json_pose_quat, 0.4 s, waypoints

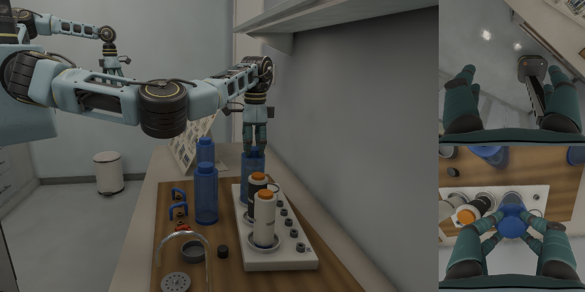R 527 -433 209, 0 0 -100, 66 76 0, 23, tips 19 -20 131, 19 20 131, -19 20 130, -19 -20 130. L 448 319 325, 0 0 -100, 0 -100 0, 112, tips 19 66 131, 19 -66 131, -19 -66 131, -19 66 131. Base. Camera -50 -930 470, 63 71 -32, 74 -67 0
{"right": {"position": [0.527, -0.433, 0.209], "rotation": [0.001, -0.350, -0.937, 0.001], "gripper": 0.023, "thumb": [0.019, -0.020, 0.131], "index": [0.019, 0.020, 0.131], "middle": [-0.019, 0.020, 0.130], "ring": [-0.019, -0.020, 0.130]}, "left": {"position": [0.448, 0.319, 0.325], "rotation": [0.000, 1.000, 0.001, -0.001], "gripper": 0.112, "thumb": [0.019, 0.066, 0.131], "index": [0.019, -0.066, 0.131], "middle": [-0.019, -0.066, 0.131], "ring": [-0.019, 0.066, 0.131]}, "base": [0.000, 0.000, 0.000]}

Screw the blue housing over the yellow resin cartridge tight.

{"right": {"rotation": [0.002, -0.561, -0.828, 0.001], "gripper": 0.008, "thumb": [0.018, -0.011, 0.128], "index": [0.019, 0.007, 0.127], "middle": [-0.019, 0.008, 0.126], "ring": [-0.019, -0.009, 0.127]}}
